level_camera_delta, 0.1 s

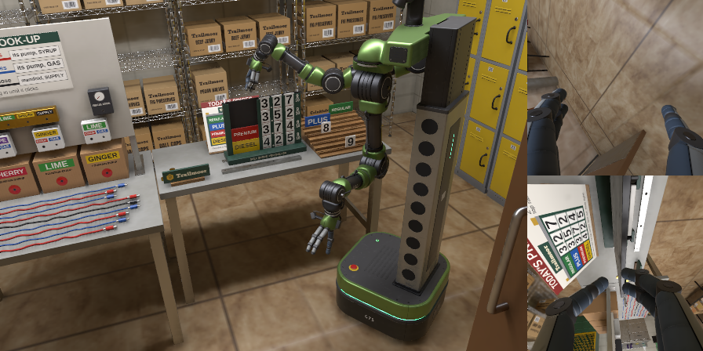R -111 659 2042, -37 91 -18, 34 -4 -94, 18, tips 0 -18 146, 12 17 147, -12 17 146. L 156 1067 1286, -38 81 -45, 52 59 62, 126, tips 0 75 145, 12 -74 147, -12 -74 147. Base. Camera 1760, -3 49 87, 100 6 0

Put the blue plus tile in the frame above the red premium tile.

R555521554498500497501t500500500i500500500m500500500 L500500500500500500500
